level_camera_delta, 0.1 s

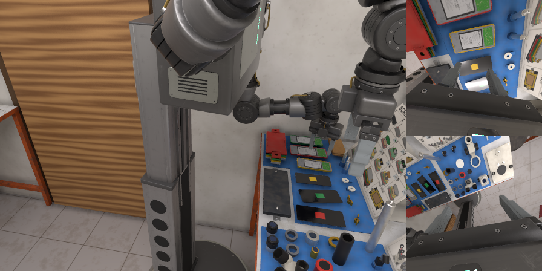R 273 294 431, 0 100 0, -34 0 -94, 110. L 469 647 950, -1 100 0, 81 1 -59, 59. Base. Camera 775, 0 53 85, 100 -1 0

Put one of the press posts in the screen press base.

R500500499 L559507501500504500477 B500500500
